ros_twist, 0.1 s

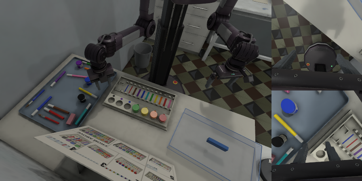R 351 -478 78, 0 1 -100, -29 96 1, 47. L 433 95 98, 0 0 -100, 0 -100 0, 110. Base. Camera 813 -396 670, -57 10 -82, 14 99 2

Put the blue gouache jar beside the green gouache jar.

right_twist: {linear: {x: -0.174, y: -0.194, z: 0.000}, angular: {x: -0.01, y: -0.04, z: -1.01}}
right_gripper: {position: 0.045}
left_twist: {linear: {x: 0.000, y: 0.000, z: 0.000}, angular: {x: 0.00, y: 0.00, z: 0.00}}
left_gripper: {position: 0.110}
cmd_vel: {linear: {x: 0.000, y: 0.000}, angular: {z: 0.00}}
